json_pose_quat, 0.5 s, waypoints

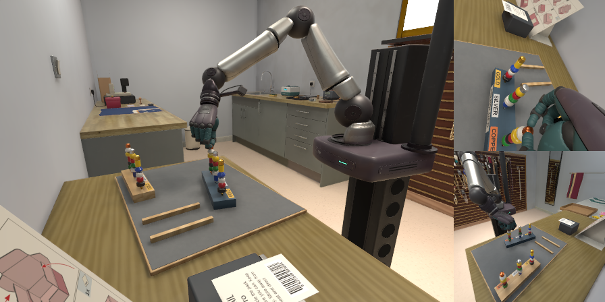R 551 -41 119, 0 0 -100, 51 86 0, 1, tips 18 34 107, 19 58 109, 7 43 67, -10 40 59, -21 40 54. Base. Camera 704 667 334, -27 -92 -30, -96 29 -2
{"arm": {"position": [0.551, -0.041, 0.119], "rotation": [0.001, -0.263, -0.965, 0.001], "gripper": 0.001, "thumb": [0.018, 0.034, 0.107], "index": [0.019, 0.058, 0.109], "middle": [0.007, 0.043, 0.067], "ring": [-0.010, 0.040, 0.059], "little": [-0.021, 0.040, 0.054]}, "base": [0.000, 0.000, 0.000]}

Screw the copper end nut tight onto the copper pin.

{"arm": {"position": [0.550, -0.044, 0.118], "rotation": [-0.001, -0.679, -0.734, 0.005], "gripper": 0.000, "thumb": [0.021, 0.058, 0.090], "index": [0.024, 0.035, 0.090], "middle": [0.007, 0.044, 0.063], "ring": [-0.010, 0.042, 0.057], "little": [-0.021, 0.041, 0.052]}}
